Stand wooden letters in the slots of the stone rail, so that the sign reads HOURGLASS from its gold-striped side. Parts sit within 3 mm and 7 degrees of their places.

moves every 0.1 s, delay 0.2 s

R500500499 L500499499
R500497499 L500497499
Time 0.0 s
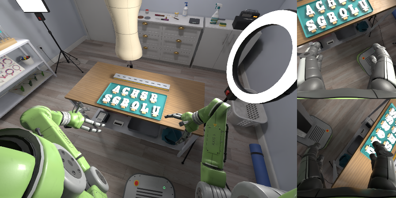C552 R533652318447584506467472590126t518426647i518574647m482574647r482426647e550624243 L422646329539583540573499432126t518574647i518426647m482426647r482574647e450618252

R500493499e500493500 L500493499e500494500
R500490499e500490500 L500490499e500490500
R500492499e500492500 L500492499e500491500
hold
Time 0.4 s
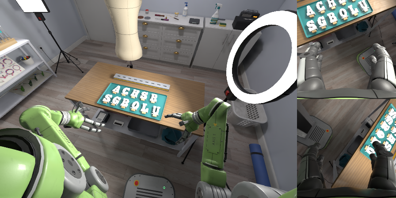C552 R533652318447584506467472590126t518426647i518574647m482574647r482426647e550624243 L422646329539583540573499432126t518574647i518426647m482426647r482574647e450618252

hold
hold
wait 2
Re500499500 Le499507501
hold
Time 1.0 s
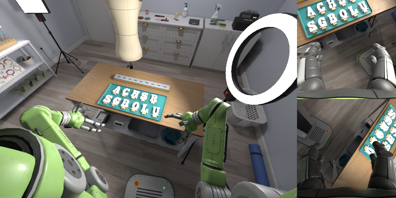C552 R533652318447584506467472590126t518426647i518574647m482574647r482426647e550623243 L422646329539583540573499432126t518574647i518426647m482426647r482574647e450617252

hold
hold
hold
hold
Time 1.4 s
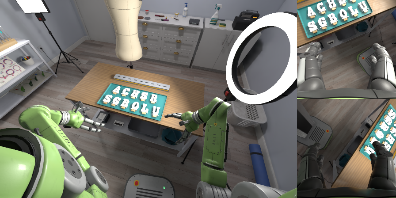C552 R533651318447584506467473590126t518426647i518574647m482574647r482426647e550622243 L422645329539583540573499432126t518574647i518426647m482426647r482574647e450618252

B501501500
B504506498
B510513496
B516521494
B522529493
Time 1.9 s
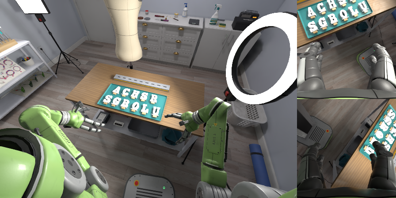C551 R533651319446584506467472590126t518426647i518574647m482574647r482426647e549622244 L422645330538583541573500432126t518574647i518426647m482426647r482574647e449618253

B527536491
B532541489
B536546487
B539550486
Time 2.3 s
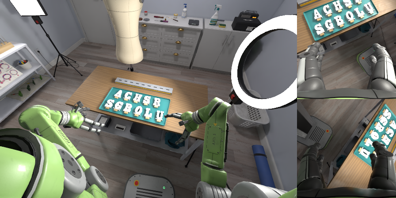C552 R533651318447584506467472590126t518426647i518574647m482574647r482426647e552622241 L422645329539583540573499432126t518574647i518426647m482426647r482574647e452618251

B541553486
B542554486
B542555485
B542554485
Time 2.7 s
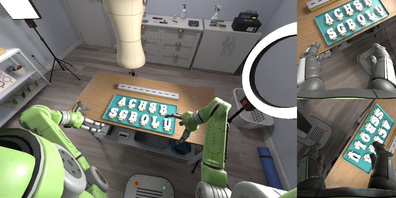C552 R533651318447584506467472590126t518426647i518574647m482574647r482426647e550622243 L422645329538583540573499432126t518574647i518426647m482426647r482574647e450618253

B540553486
B538550487
B535546488
B531540489
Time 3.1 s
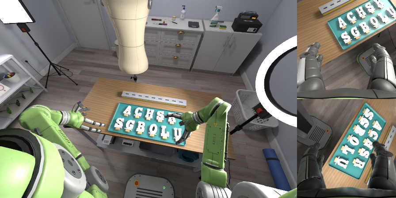C552 R534651318447585506467473590126t518426647i518574647m482574647r482426647e553622240 L423646329539583540573499432126t518574647i518426647m482426647r482574647e453618250

B526534491
B521527493
B515520495
B509512496
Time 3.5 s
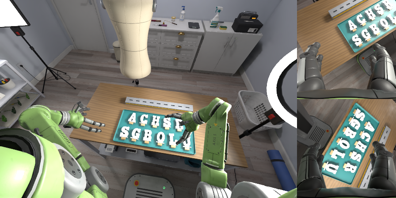C552 R534651317447585506467473590126t518426647i518574647m482574647r482426647e551622242 L423646328539583540573499432126t518574647i518426647m482426647r482574647e451618251

hold
hold
hold
hold
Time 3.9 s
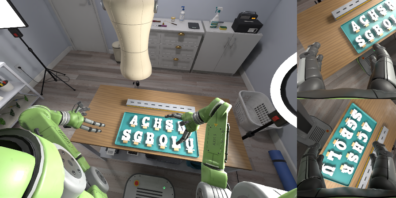C552 R534651317447585506467473590126t518426647i518574647m482574647r482426647e551622242 L423645329539583540573499432126t518574647i518426647m482426647r482574647e451618252

Re500499501 Le498506502
Rt500501500i500499500m500499500r500501500 Lt500499500i500501500m500501500r500499500
R500502503501497499500t500507500i500494500m500494500r500506500 L504504505500504502500t500493500i500507500m500507500r500493500
R502504507504492499500t500512500i500488500m500488500r500512500 L513509510499509505500t500488500i500512500m500512500r500488500
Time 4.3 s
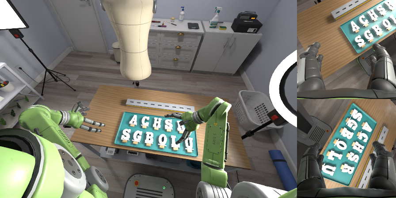C552 R533651318447584506466472590126t518427647i518573647m482573647r482427647e550621243 L423645329538583540573499432126t518573647i518427647m482427647r482573647e450619253

R501499499500500500500t500511500i500489500m500489500r500511500 L501499499500500500500t500489500i500512500m500511500r500489500
Rt500509499i500489499m500489499r500511499 Lt500491500i500511500m500511500r500489500
R500498495t500506500i500489500m500489500r500511500 Lt500494500i500511500m500511500r500489500
Rt500505500i500489500m500489500r500511500 Lt500495500i500511500m500511500r500489500
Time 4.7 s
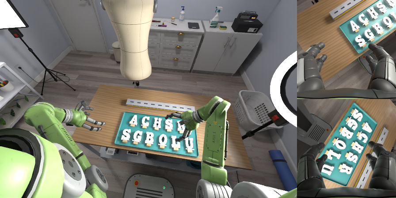C552 R533651318447585505465472589105t518439647i518560647m482560647r482440647e550621243 L423645330538584539572500431105t518561647i518440647m482439647r482561647e449619253

Rt500505500i500488500m500488500r500512500 Lt500495500i500511500m500511500r500489500
Rt500507500i500489500m500489500r500511500 Lt500493500i500511500m500511500r500489500
Rt500508500i500489500m500489500r500511500 Lt500492500i500510500m500511500r500489500
Rt500508500i500488500m500488500r500512500 Lt500492500i500505500m500505500r500495500
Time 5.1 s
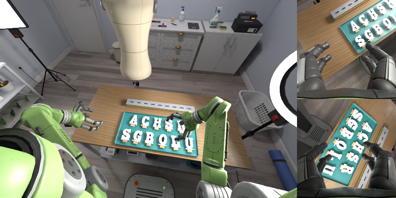C552 R533651318447585505465472589084t518447647i518546647m482546647r482453647e550621244 L423645330539583539572499431085t518554647i518453647m482453647r482547647e449619253

Rt500509500i500488500m500488500r500512500 Lt500492500i500504500m500504500r500496500
Rt500509500i500488500m500488500r500512500 Lt500495500i500501500m500501500r500499500
Rt500509500i500489500m500489500r500511500 Lt500492499i500518497m500518497r500482497
Rt500511500i500495500m500495500r500505500 Lt500500499i500501500m500501500r500499500
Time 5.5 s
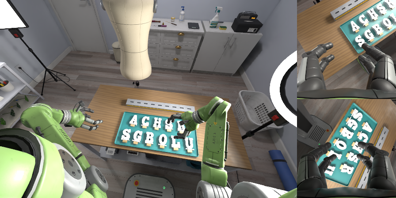C552 R533651318447585505465472589060t518457647i518533647m482533647r482467647e550621244 L423645330539583539572500431069t518544647i518459647m482459647r482541647e449619253

Rt500512500i500496500m500496500r500504500 Lt500497500
hold
Rt500509498i500482495m500482495r500518495
R501500500501499500500t500502500i500499500m500499500r500501500 L499499500
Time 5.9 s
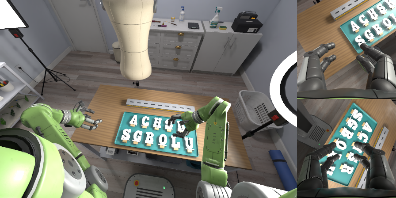C552 R533651318447585505465472589041t518471647i518527647m482527647r482473647e550621243 L423645330539583539572499431063t518540647i518461647m482461647r482539647e449619253

R502502505502496500500t500507499i500491498m500491498r500509498 L494500507501501501500
R503504511504491499500t500500501i500508502m500508502r500492502 L490502517501503502500
R503506518507486498500 L493506531501507505500
R504507525509481498500 L501510541500512507500
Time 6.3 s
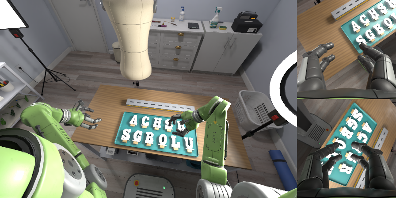C552 R534652321447585504459470586027t518477646i518519645m482519645r482481645e551621247 L421646334538584539570501429063t518540647i518460647m482460647r482540647e446620257

R506507529511477498500 L519515545500519510500
R507506531512473497500i500501500m500501500r500499500 L537518544500524513500
R506505530513471498500 L551519537501526514500
R505503529513471499500 L557519529502526513500
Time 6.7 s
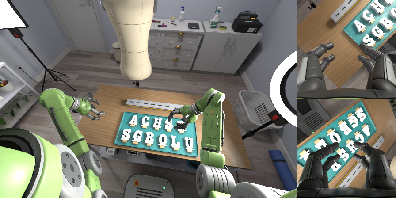C552 R537655333449586499432460562035t518475647i518525647m482525647r482475647e554618259 L428653351536589528549508413064t518539647i518460647m482460647r482540647e441622269

R505501527513470499500 L561519520502526512500
R504499525512470500500 L563519513502526512500
R502499523512470501500 L564519507503526512500
R502498523512470501500 L565519502504526512500
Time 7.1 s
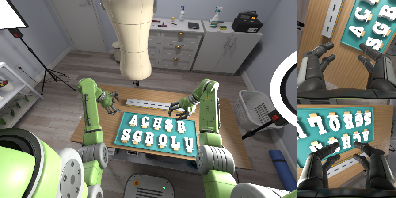C552 R538656346451587491413453513035t518475647i518525647m482525647r482475647e555612274 L456662361526595516505516401064t518539647i518460647m482460647r482540647e447625277

R502496521511469501500 L565518496504526512500
R501494519511469502500 L564517491504526511500
R500494516511469504500 L563517485505526511500
R499494514510470504500 L562517480505526510500
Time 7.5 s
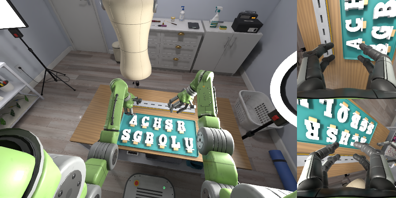C552 R539655355455587483420452466035t518475647i518525647m482525647r482475647e556604287 L483671359514598514464518408064t518539647i518460647m482460647r482540647e456628278

R498494512509470505500 L560517475505527510500
R497494511509469506500 L558516471506527510500
R497496509509469507500 L556516467507527510500
R496498507508471507500 L553516463508527510500
